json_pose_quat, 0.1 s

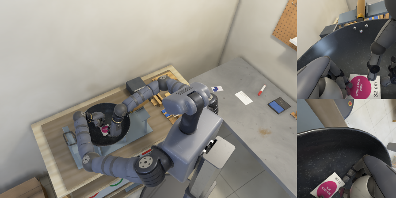R 506 82 155, 68 22 -70, -73 32 -61, 4, tips 15 33 124, 16 60 125, 6 44 74, -10 40 66, -21 40 59. L 579 68 127, -25 -6 -97, -20 98 -1, 0, tips 21 -44 80, 17 -46 124, 6 -44 74, -10 -40 66, -22 -39 60. Base. Camera -168 549 1478, 39 -49 -78, -77 -64 2
{"right": {"position": [0.506, 0.082, 0.155], "rotation": [0.365, -0.567, 0.727, -0.132], "gripper": 0.004, "thumb": [0.015, 0.033, 0.124], "index": [0.016, 0.060, 0.125], "middle": [0.006, 0.044, 0.074], "ring": [-0.010, 0.040, 0.066], "little": [-0.021, 0.040, 0.059]}, "left": {"position": [0.579, 0.068, 0.127], "rotation": [0.129, 0.098, -0.987, 0.016], "gripper": 0.000, "thumb": [0.021, -0.044, 0.080], "index": [0.017, -0.046, 0.124], "middle": [0.006, -0.044, 0.074], "ring": [-0.010, -0.040, 0.066], "little": [-0.022, -0.039, 0.060]}, "base": [0.000, 0.000, 0.000]}

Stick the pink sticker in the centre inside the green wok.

{"right": {"position": [0.507, 0.082, 0.155], "index": [0.015, 0.061, 0.126], "little": [-0.022, 0.040, 0.059]}, "left": {"position": [0.578, 0.070, 0.128], "rotation": [0.130, 0.099, -0.986, 0.013], "index": [0.018, -0.047, 0.124]}}
